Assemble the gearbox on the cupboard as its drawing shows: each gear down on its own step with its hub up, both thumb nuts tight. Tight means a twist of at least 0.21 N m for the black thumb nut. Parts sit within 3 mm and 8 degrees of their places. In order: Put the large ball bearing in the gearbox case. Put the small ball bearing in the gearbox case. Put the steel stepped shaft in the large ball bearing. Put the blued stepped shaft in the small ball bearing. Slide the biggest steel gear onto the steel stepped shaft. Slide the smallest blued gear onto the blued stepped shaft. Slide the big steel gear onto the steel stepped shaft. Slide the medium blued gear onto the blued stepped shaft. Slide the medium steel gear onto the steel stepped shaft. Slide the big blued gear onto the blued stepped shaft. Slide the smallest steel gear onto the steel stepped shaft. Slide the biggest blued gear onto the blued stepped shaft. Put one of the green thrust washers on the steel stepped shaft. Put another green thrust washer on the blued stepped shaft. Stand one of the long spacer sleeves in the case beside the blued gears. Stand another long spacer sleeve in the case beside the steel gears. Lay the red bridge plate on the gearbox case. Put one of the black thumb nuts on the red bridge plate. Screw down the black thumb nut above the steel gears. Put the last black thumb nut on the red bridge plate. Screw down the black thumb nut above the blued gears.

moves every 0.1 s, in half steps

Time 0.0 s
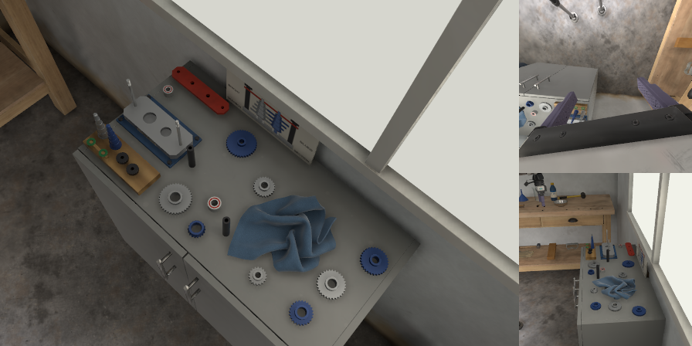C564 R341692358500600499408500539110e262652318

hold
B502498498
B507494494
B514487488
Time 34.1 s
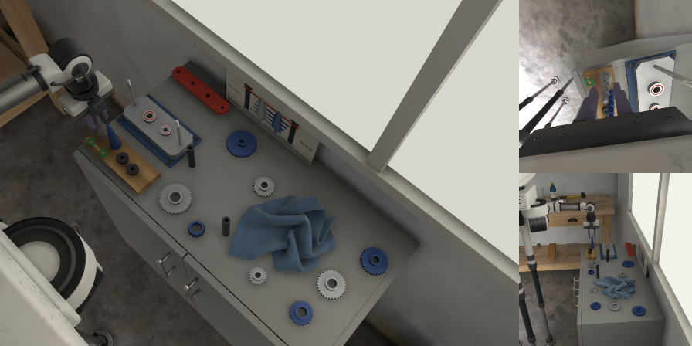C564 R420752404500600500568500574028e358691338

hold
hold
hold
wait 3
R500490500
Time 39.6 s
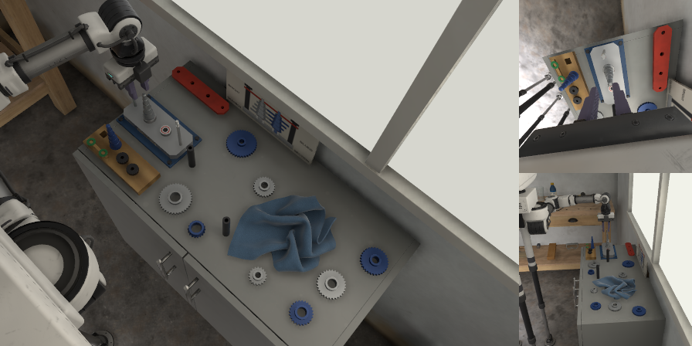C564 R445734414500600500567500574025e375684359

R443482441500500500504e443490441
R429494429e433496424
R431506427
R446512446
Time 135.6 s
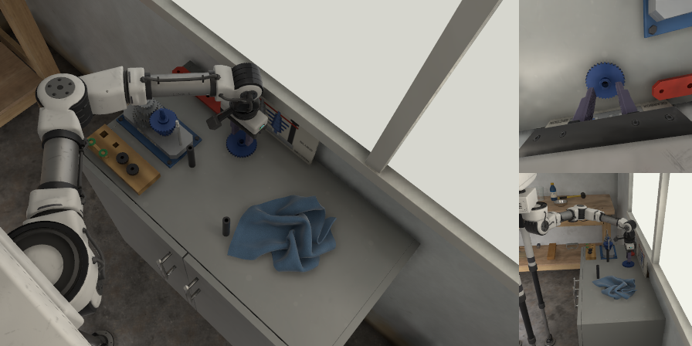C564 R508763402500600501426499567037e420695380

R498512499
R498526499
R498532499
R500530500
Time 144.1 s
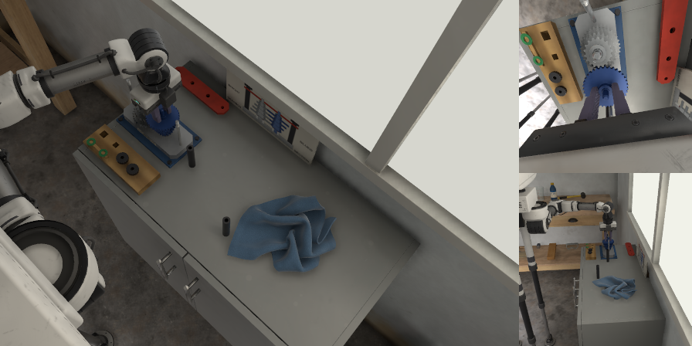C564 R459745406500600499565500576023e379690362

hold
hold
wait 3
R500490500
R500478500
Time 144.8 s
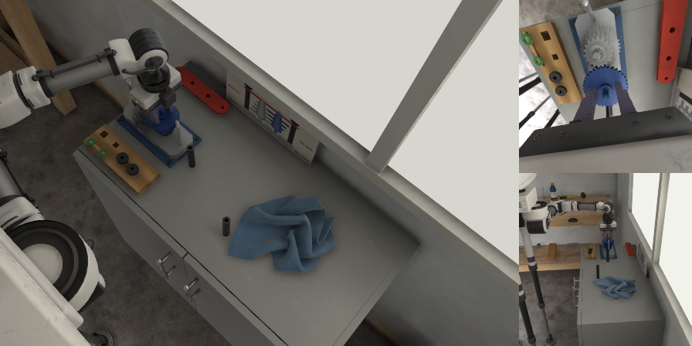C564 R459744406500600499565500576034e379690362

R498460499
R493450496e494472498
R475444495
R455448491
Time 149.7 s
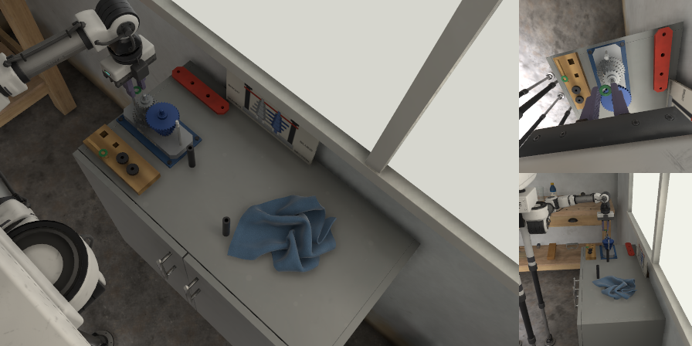C564 R446732415499600500567501574021e375685359

R522512514
R508520507
R502518501
R500512500
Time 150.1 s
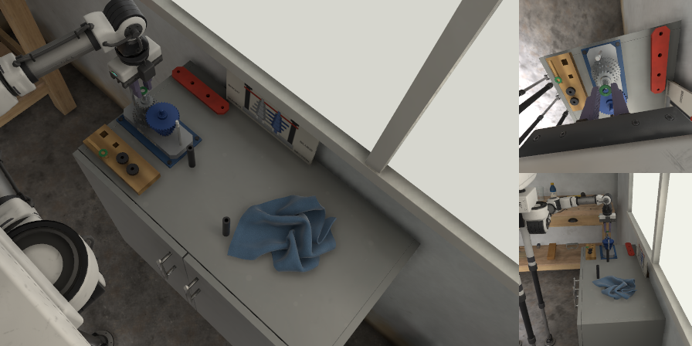C564 R448736416499600500567501574021e377686361

R500508500
hold
hold
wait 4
R500502500
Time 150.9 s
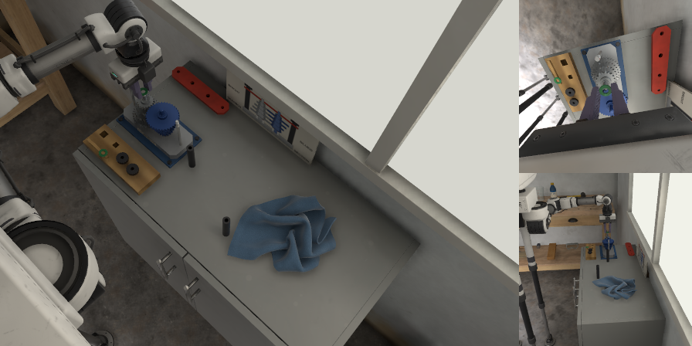C564 R448737416499600500567501574021e377687361

R500506500
R500510500
R500510500
R500510500
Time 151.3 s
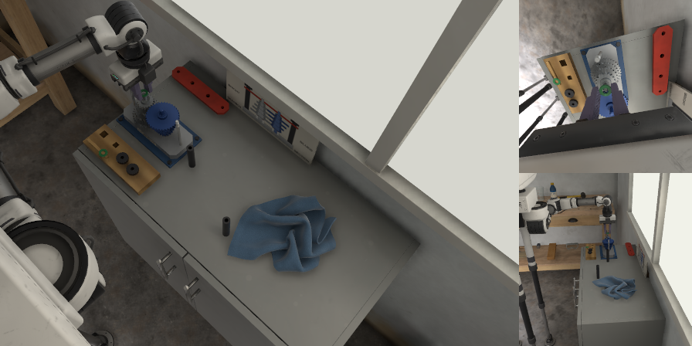C564 R448738416499600500567501574021e377688361

R500512500
R500512500
R500510500
R500510500
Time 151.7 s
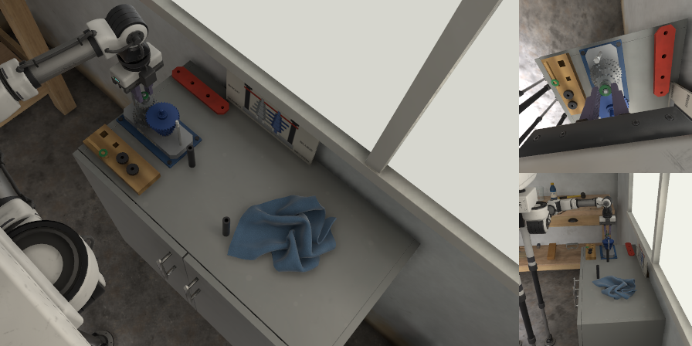C564 R448741416499600500567501574021e377689361

R500510500502500501500e498498499
R500512500e498498499
R500510500
R500510500
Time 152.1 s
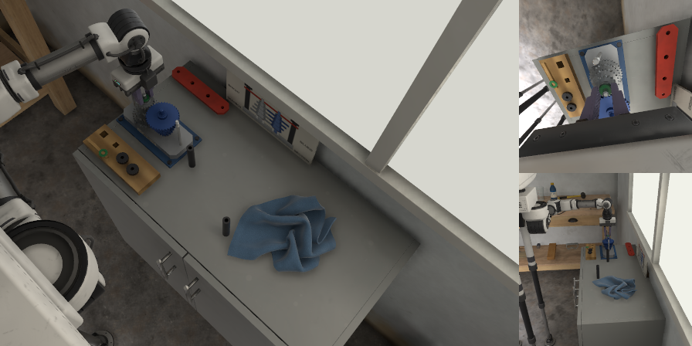C564 R448743416499600501567501574021e377689360

R500508500
hold
hold
R500504500500500500510
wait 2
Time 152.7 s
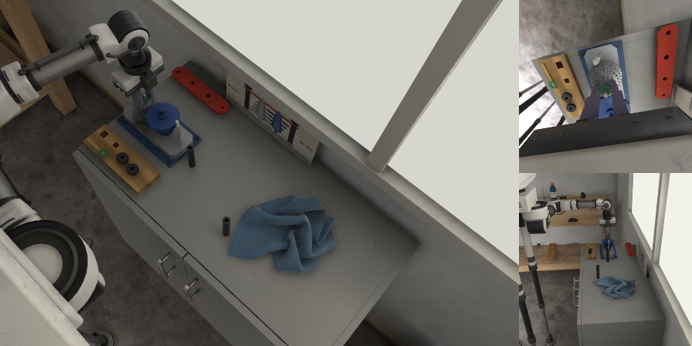C564 R448743416499600501567500574021e377690360

hold
hold
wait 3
R500490500
R498476499
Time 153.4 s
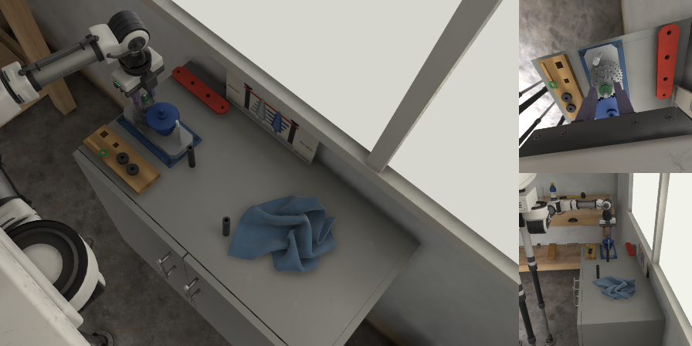C564 R448743416499600501567500574031e377690360

R495456496
R489444491
R477450478
R464468462498500499503
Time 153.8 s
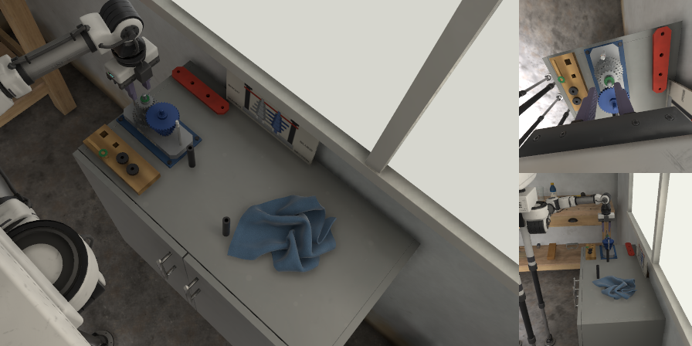C564 R446733414499600501567500574031e375686359

R451500447e449500449
R438530437
R434548433e439524424
R437556433e446528422
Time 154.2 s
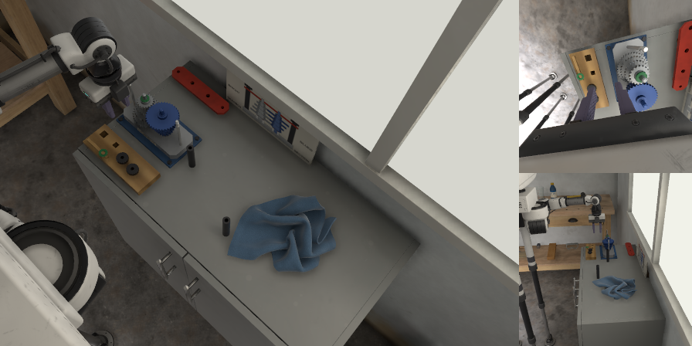C564 R435736404500600501567500574034e363688345

R440564438
R448570447
R462572462
R479564479
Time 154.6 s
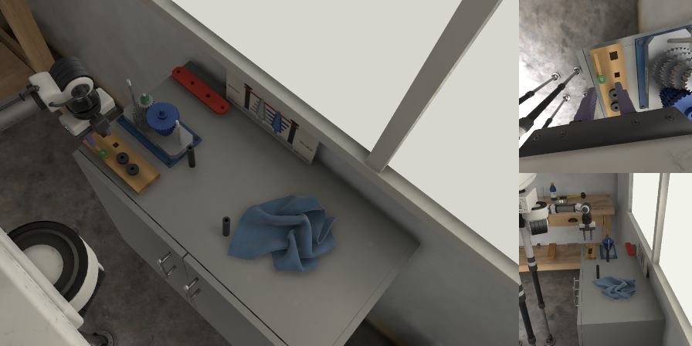C564 R423752391500600500567500574034e354696331

R491548492
R497532497
R500514500
R500504500
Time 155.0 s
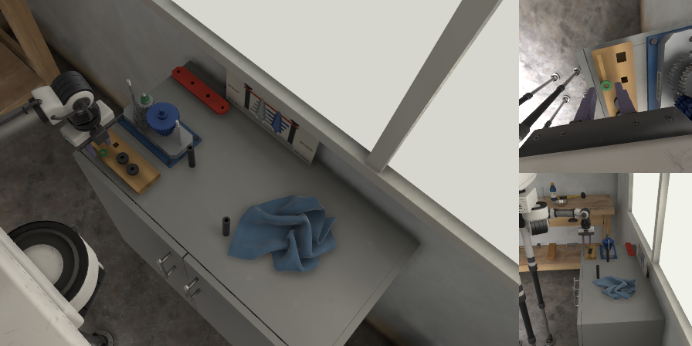C564 R422759390500600500567500574034e354700329

hold
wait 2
R503510500
R503522500e503502503
R503528500
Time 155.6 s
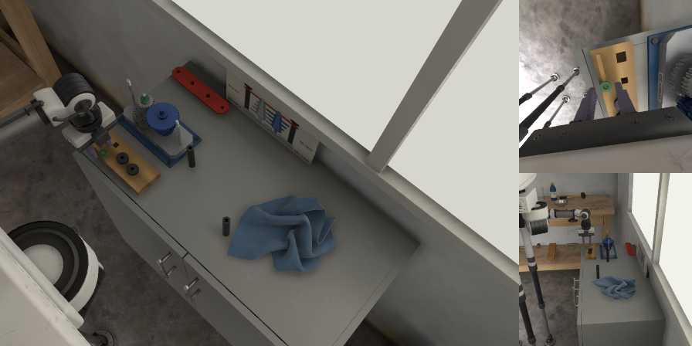C564 R422761389500600500567500574034e354701329

R503526500
R503518500
R500506500
hold
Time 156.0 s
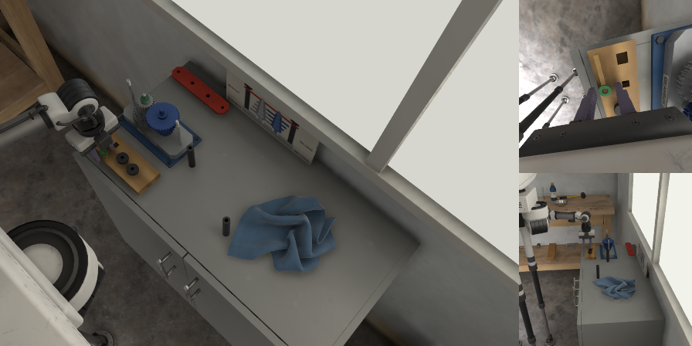C564 R422765390500600500567500574034e355702329

R500500500500500500466
R500500500
hold
hold
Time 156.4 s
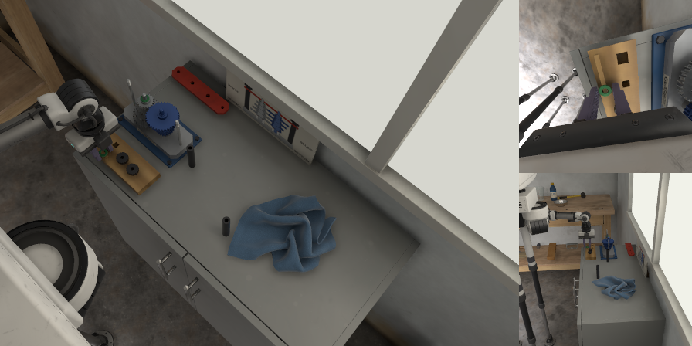C564 R422765389500600500567500574021e355702329

hold
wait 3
R500490500
R502478501
R513464506
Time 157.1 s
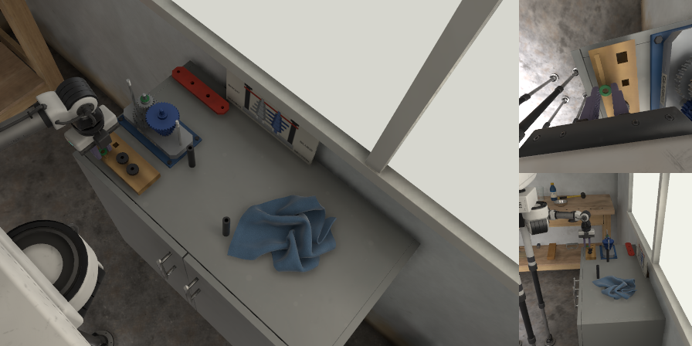C564 R422763390500600500567500574021e354701329

R529452512
R549442523
R563436531
R574436534
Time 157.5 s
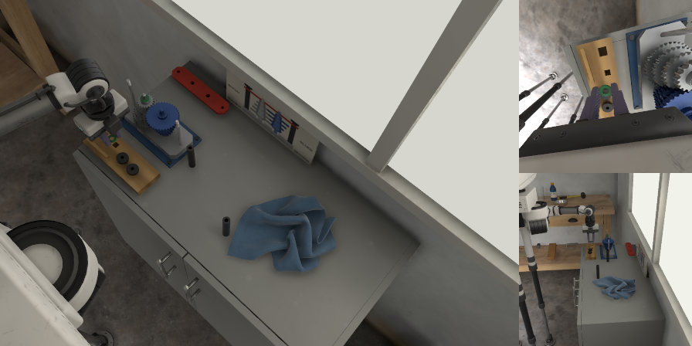C564 R430753393500600500567500574021e359697339

R576438534e547462574
R578438535
R578440535
R574448534
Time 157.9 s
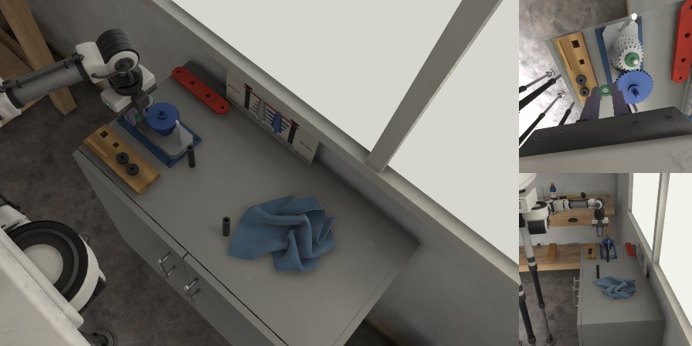C564 R446740400499600500567501574021e370689355

R568462532
R551484523
R532506515
R513516509
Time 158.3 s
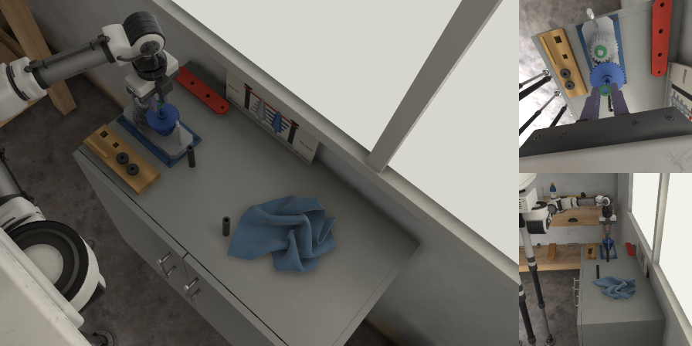C564 R459734406499600500567501574021e380687363

R505516504e502502501
R500512500
R500508500
hold
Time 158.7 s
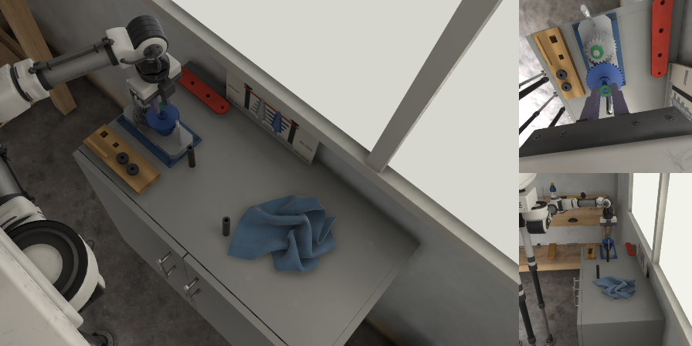C564 R459737406499600500567500574021e380688363

hold
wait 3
R498502499
R498504496499500502500
R498506496
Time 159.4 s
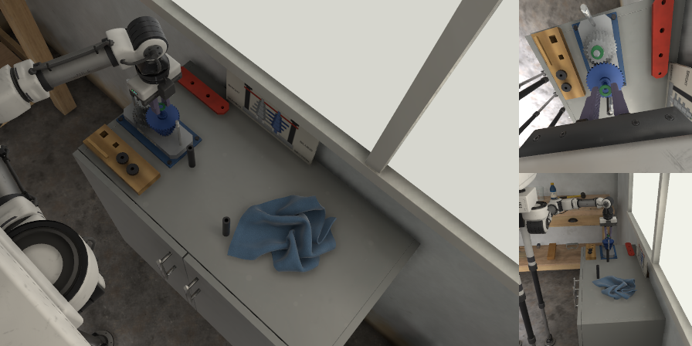C564 R459737406499600500567501574021e380688363

R498508499
R500510500
R500510500
R500510500
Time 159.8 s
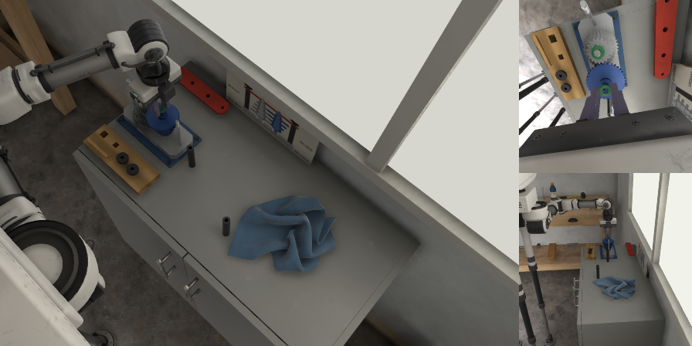C564 R459739406499600499567501574021e380689363

R500510500
R500512500
R500512500
R500512500
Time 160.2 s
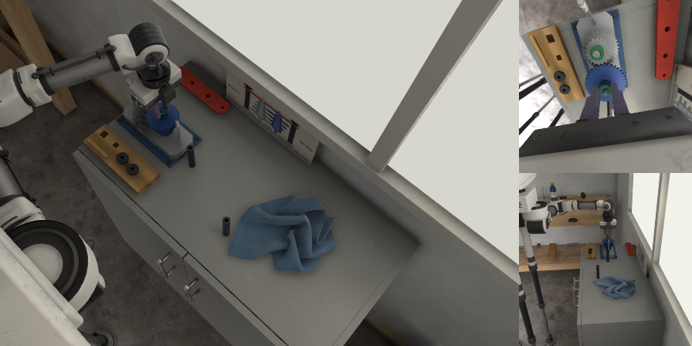C564 R459741406499600500567501574021e380690363

R500510500
R500510500
R500512500
R500510500
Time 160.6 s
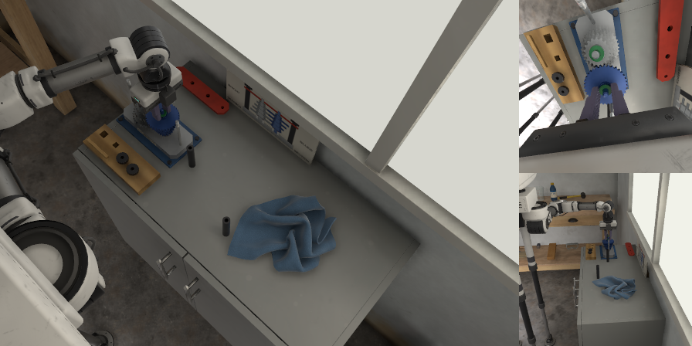C564 R459743406499600500567501574021e380692363

R500500500
hold
hold
hold
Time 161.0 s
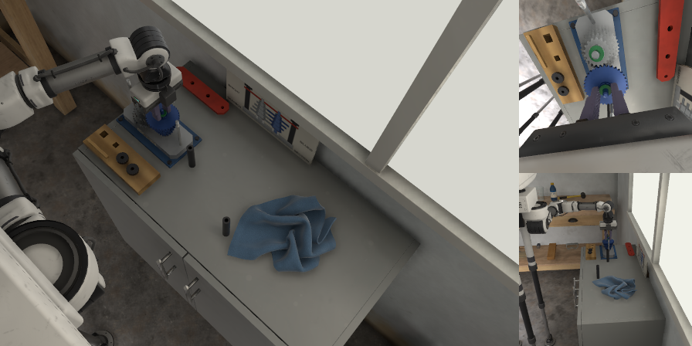C564 R459743406499600499567501574021e380692363

hold
hold
R500500500500500500510
hold
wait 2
